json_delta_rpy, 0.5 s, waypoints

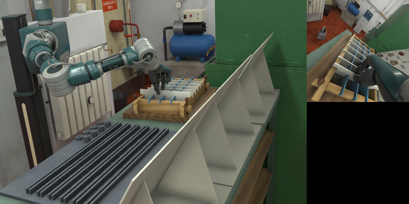R 580 -240 100, 4 4 -100, 36 93 5, 0, tips 14 38 125, 24 51 126, 6 53 125, -10 43 56, -22 42 51. Base. Camera 719 -1637 551, -11 94 -34, 99 9 -7

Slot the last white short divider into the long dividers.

{"arm": {"position": {"x": -0.1, "y": 0.1, "z": -12.6}, "rotation": {"roll": 0.0, "pitch": -0.1, "yaw": 0.0}, "grip": 0.01, "thumb": {"thumb_x": 2.4, "thumb_y": 16.3, "thumb_z": -5.9}, "index": {"index_x": -0.9, "index_y": -3.1, "index_z": -2.0}, "middle": {"middle_x": -0.8, "middle_y": -7.9, "middle_z": -3.8}, "ring": {"ring_x": -0.2, "ring_y": 0.3, "ring_z": -0.3}, "little": {"little_x": 0.7, "little_y": -0.8, "little_z": -0.4}}}
